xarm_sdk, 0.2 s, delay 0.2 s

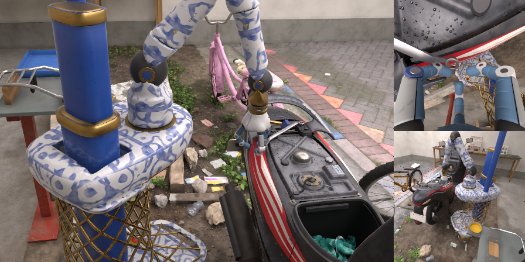R 290 -252 23, 8 1 -100, -99 14 -8, 28, tips 0 -22 132, 19 11 133, -20 11 133. Base. Camera -696 -799 705, 68 55 -49, 64 -77 3
arm.set_servo_cartesian([289.7, -252.5, 23.3, -175.6, 1.4, -97.9])
arm.set_gripper_position(170)
arm.move_thumb(0.0, -21.7, 132.3)
arm.move_index(19.2, 11.1, 132.6)
arm.move_middle(-19.9, 11.1, 132.7)
base.move(0.0, 0.0, 0.0)

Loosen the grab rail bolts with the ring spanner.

arm.set_servo_cartesian([288.2, -254.0, 22.7, -176.0, 0.9, -96.5])
arm.move_thumb(0.0, -21.8, 132.4)
arm.move_index(19.1, 11.1, 132.8)
arm.move_middle(-20.0, 11.0, 132.7)
base.move(0.0, 0.2, 0.0)
